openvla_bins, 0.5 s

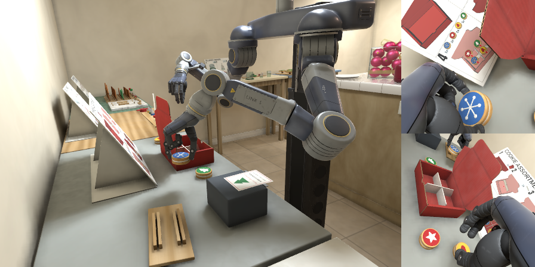R -91 -155 1233, 2 100 9, -21 9 -97, 24, tips 15 27 124, 23 66 126, 6 66 126, -10 41 66, -21 39 59. L -59 63 770, 5 97 24, 98 0 -20, 32, tips 15 -15 124, 15 -78 125, 6 -45 63, -10 -43 56, -22 -42 51. Base. Camera 397, -6 -95 -30

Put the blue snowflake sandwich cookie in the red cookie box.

128 128 128 128 128 128 64 128 128 128 128 128 128 128 128 128 128 128 128 128 128 128 186 88 181 131 157 137 43 128 128 128 128 128 128 128 128 128 128 128 128 128 128 128 128 128 128
